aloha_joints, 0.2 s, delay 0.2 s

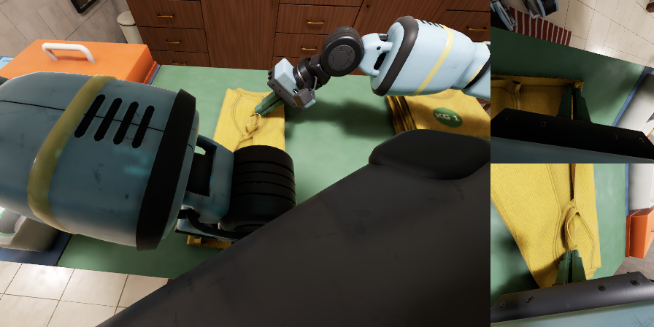R joints 99 74 -73 117 93 -47 74, 516 -264 29, 38 54 -75, 43 61 67, 3. L joints 140 -9 -105 117 -83 92 -92, 311 -14 26, 24 34 -91, 52 74 42, 5. Torso joints 328. Base. Head -30 58. Camera 199 -34 394, 46 -27 -85, -50 -87 0
[2.445, -0.161, -1.828, 2.048, -1.444, 1.600, -1.614, 0.04, 1.722, 1.289, -1.273, 2.048, 1.616, -0.825, 1.286, 0.03, 0.328, 0.000, 0.000, 0.000, -0.524, 1.011]

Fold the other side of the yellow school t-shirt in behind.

[2.445, -0.161, -1.828, 2.048, -1.444, 1.600, -1.615, 0.06, 1.722, 1.274, -1.273, 2.044, 1.602, -0.826, 1.300, 0.01, 0.328, 0.000, 0.000, 0.000, -0.521, 1.011]
